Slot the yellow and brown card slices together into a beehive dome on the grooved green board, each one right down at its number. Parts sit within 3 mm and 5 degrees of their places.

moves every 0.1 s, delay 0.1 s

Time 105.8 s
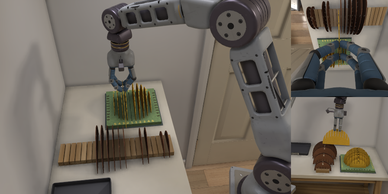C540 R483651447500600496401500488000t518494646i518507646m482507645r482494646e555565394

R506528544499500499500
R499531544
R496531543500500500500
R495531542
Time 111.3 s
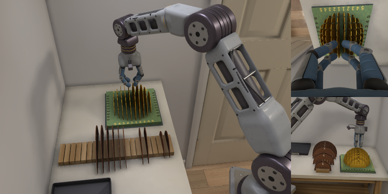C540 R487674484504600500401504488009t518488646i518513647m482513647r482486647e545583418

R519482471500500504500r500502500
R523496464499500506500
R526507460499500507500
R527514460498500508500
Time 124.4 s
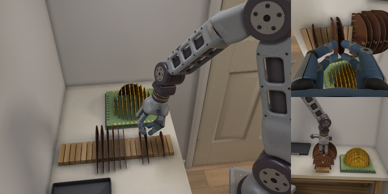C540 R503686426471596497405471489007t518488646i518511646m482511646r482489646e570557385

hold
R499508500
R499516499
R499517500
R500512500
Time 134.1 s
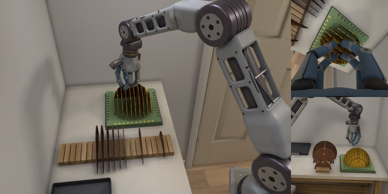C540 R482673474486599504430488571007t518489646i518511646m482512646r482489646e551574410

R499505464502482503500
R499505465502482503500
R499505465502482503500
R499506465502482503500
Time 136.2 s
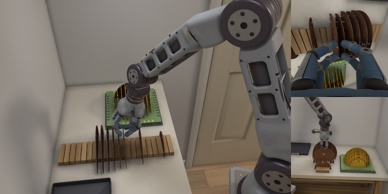C540 R482685423471596497405471488007t518488646i518511646m482512646r482489646e558562387

R500510499
R500507499
R500505500
Ri500501501m500501501
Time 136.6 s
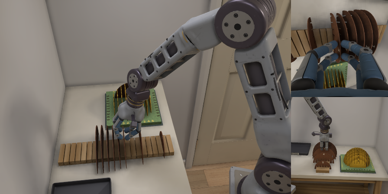C540 R482689423471596497405471488006t518488646i518511646m482511646r482489646e556563389

hold
hold
Rt500502500i500499500m500500501r500502500
Rt500504500i500496500m500497500r500504500
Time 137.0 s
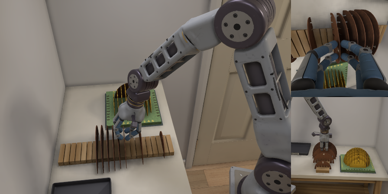C540 R482690423471596497405471488006t518489646i518510646m482510646r482489646e556563389

hold
Rt500504500i500496500m500496500r500504500
Rt501500500i500499500m500500501r500501500
Rt500504498i500493497m500494497r500507497
Rt500508496i500487494m500488494r500513494
Rt500511495i500484492m500484492r500516492
Rm500486493
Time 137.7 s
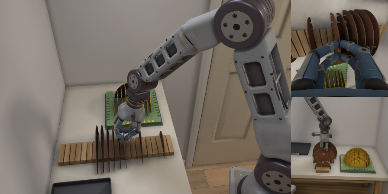C540 R482690423471596497405471489000t518493646i518507646m482507646r482493646e556563389

hold
R499498500500500497500t500509496
R498496499501500490500
R497495499502500483500
R497495500502500480500
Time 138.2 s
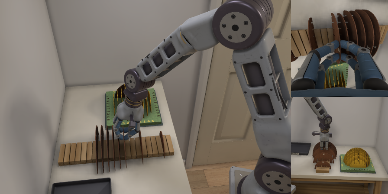C540 R482689422477597497403477488000t518493646i518507646m482507646r482493646e554564388

R497493501502500483500
R499487501502500491500
R500485500
R500490499
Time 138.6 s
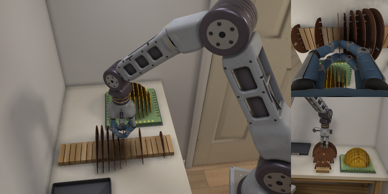C540 R481686423500600500401500488000t518493646i518506645m482506645r482493646e548566388

hold
R500500500
hold
hold
R500488500500506500500
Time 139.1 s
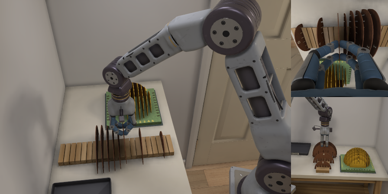C540 R481683423500600500401500488000t518493646i518506645m482506645r482493646e549566387

R500475501500512500500
R500466503500515500500
R500464506500517500500
R500463510500518500500
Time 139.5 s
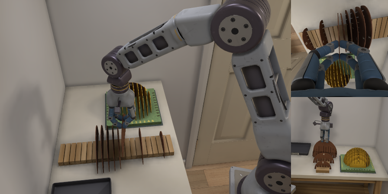C540 R481673423500600500400500506000t518493646i518506645m482506645r482493646e553563385

R501466515500519500500
R502471522500519500500
R502475528500518500500
R502482533500518499500
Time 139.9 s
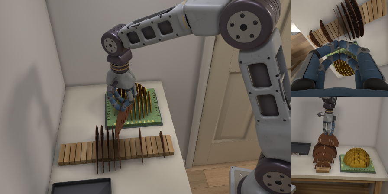C540 R482659431499600500406499533000t518493646i518506645m482506645r482493646e557561385

R502488536500518499500
R502494537500519500500
R502498538500519500500
R502502538500518500500
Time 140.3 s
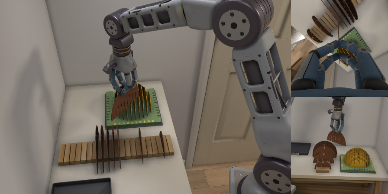C540 R483654446500600500418500558000t518493646i518506645m482506645r482493646e556564392

R502503538501518500500
R502502538501518500500
R502503539501518500500
R503503538500518500500
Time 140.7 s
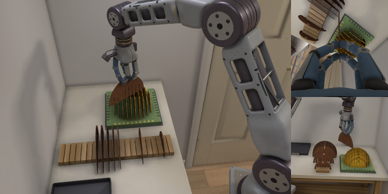C540 R483655463500600500437500578000t518493646i518506645m482506645r482493646e552569401

R502503538500518500500
R502504538501518500500t500510495i501487494m501488495
R502504538501519500500
R503504538500519500500
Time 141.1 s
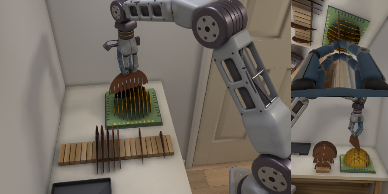C540 R484656480500600500460500592000t518493646i518506646m482506645r482493646e549576411

R502506537500518500500
R502509531501515500500
R501510523501512500500
R500506512501507500500
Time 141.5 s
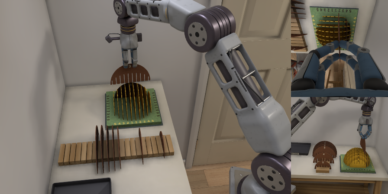C540 R485659494500600500484500599000t518493646i518506646m482506645r482493646e546585422

R500502504
hold
hold
R501500500500500501500
R501500500500499502500
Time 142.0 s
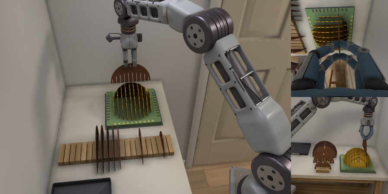C540 R485660496500600501488499599000t518493646i518506646m482506645r482493646e545587424

R501502500
R500504500
R500506500
R500507500
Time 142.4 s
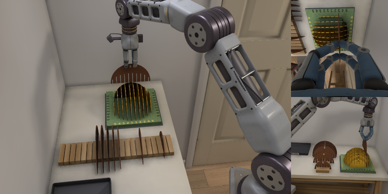C540 R486661496498600501487499599000t518493646i518506646m482506645r482493646e546587424

R500511500
R500515500
R500516500
R500517500
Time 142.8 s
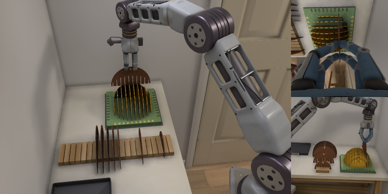C540 R486665496498600501487499599000t518493646i518506646m482506645r482493646e546587424

R500517500i501487494m501487494
R500517500
R500515500
R500513500
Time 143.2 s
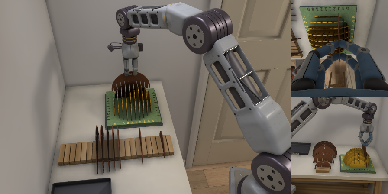C540 R486672496498600501487499599000t518493646i518506646m482506645r482493646e545588425

R500513500
R500516500
R500519500
R499523500
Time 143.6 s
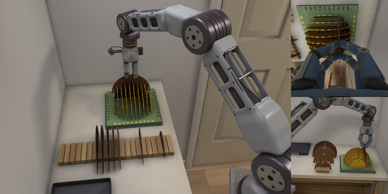C540 R486676496498600501487499599000t518493646i518506645m482506645r482493646e545589425

R500518500
R500518500
R500515500
R500511500
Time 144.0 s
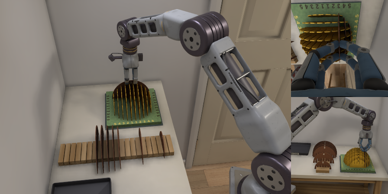C540 R485684496498600501487499599000t518493646i518506646m482506645r482493646e543592427

R500506500
hold
hold
Rt500507496i501490495m501491495r501510495
R500501500t500503499i500496499m500497499r500504499
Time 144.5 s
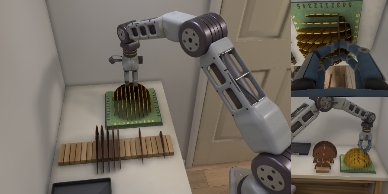C540 R485686496498600501487499599000t518493646i518506646m482507645r482493646e543592427

Rt500499500i500501500m500501500r500499500
R500498499
R500488498500498500500t500499500i500501500m500501500r500499500
R499477497500495501500
R498470491500490501500
R497472484501484501500t500499500i500501500m500501500r500499500
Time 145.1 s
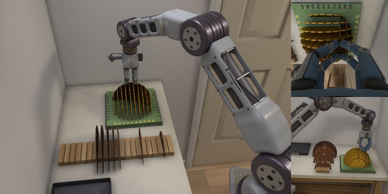C540 R485681496498600501484499599001t518492646i518508646m482508646r482492646e544590426

R496477476502481501500t500498500i500502500m500502500r500498500
R495484471501481501500m500502501
R494490468501481501500t500499501m500502501
R494495467501481502500
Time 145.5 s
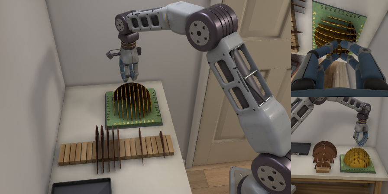C540 R484671486496600502460497591003t518490646i518510646m482509646r482490646e546582418

R493500465501481502500
R493502466501481501500
R493504466501481501500
R494504466501482502500
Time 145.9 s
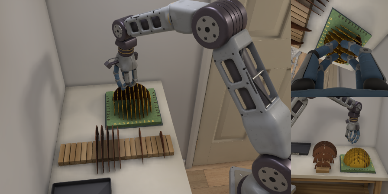C540 R481671472493600502435494576004t518490647i518510646m482510646r482490646e548575409

R494505466501482502500
R494505466501481501500
R494505466501481501500
R494505466501481501500
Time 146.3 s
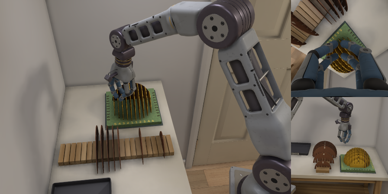C540 R478673457490600502417491555004t518490647i518510646m482510646r482490646e550570401

R493505466501481501500
R494506466500481501500
R494505466500481502500
R494506467501482502500
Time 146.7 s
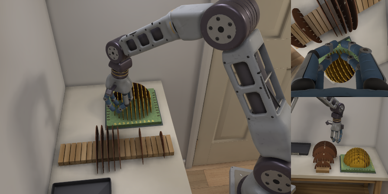C540 R475675442489599501405489529004t518490647i518510646m482510646r482490646e550567394

R494507467501482501500
R493508467501482501500
R494510471501483502500
R496511478501485502500
